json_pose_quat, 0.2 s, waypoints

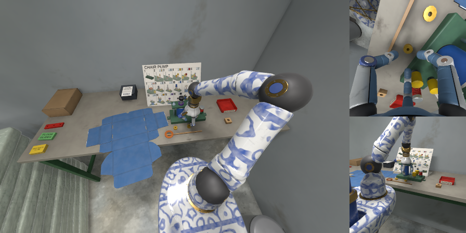R 439 -39 72, 1 -1 -100, 100 -4 1, 45, tips 0 -31 147, 26 15 147, -27 16 147. Base. Head -10 51. Camera 15 138 678, 61 -11 -78, -17 -99 0
{"arm": {"position": [0.439, -0.039, 0.072], "rotation": [0.005, 0.721, 0.693, 0.001], "gripper": 0.045, "thumb": [0.000, -0.031, 0.147], "index": [0.026, 0.015, 0.147], "middle": [-0.027, 0.016, 0.147]}, "base": [0.000, 0.000, 0.000], "head": [-0.171, 0.897]}

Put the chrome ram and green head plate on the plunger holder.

{"arm": {"position": [0.443, -0.036, 0.116], "rotation": [0.005, 0.674, 0.739, 0.001], "gripper": 0.046, "index": [0.026, 0.015, 0.146]}, "head": [-0.173, 0.894]}
